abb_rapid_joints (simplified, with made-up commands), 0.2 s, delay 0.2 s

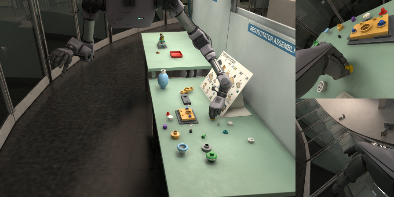R joints -20 14 135 -23 -35 16, 450 -343 473, 69 -31 -65, 71 12 69, 96, tips 15 -12 123, 26 105 124, 5 106 125, -16 106 122, -40 102 103. L joints -17 40 57 103 -48 -105, 197 507 22, 0 0 -100, -71 70 0, 8, tips 15 -32 125, 21 -57 126, 5 -53 126, -11 -40 66, -27 -38 60. Torso joints 645. Base. Camera 1662 25 916, -89 4 -45, 5 100 -2
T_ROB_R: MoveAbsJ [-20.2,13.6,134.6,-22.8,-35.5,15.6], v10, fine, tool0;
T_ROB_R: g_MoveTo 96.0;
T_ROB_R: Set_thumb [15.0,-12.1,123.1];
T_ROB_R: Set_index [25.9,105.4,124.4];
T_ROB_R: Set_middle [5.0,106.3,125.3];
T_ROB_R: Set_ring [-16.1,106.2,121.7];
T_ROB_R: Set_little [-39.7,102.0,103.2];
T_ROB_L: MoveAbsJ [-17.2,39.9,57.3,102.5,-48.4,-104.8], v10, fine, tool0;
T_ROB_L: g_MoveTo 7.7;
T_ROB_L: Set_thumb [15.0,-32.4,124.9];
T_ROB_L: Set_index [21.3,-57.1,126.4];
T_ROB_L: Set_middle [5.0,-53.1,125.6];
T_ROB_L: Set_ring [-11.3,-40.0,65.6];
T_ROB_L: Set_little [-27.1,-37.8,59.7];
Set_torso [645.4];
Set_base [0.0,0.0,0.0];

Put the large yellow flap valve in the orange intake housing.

T_ROB_R: MoveAbsJ [-20.2,13.7,134.6,-22.8,-35.5,15.9], v10, fine, tool0;
T_ROB_L: MoveAbsJ [-24.9,43.5,69.4,102.7,-44.1,-97.1], v300, fine, tool0;
T_ROB_L: g_MoveTo 0.0;
T_ROB_L: Set_thumb [15.8,-45.5,121.3];
T_ROB_L: Set_index [20.3,-48.7,123.6];
T_ROB_L: Set_middle [5.0,-51.6,123.3];
T_ROB_L: Set_ring [-11.3,-40.0,60.8];
T_ROB_L: Set_little [-27.1,-37.8,56.7];
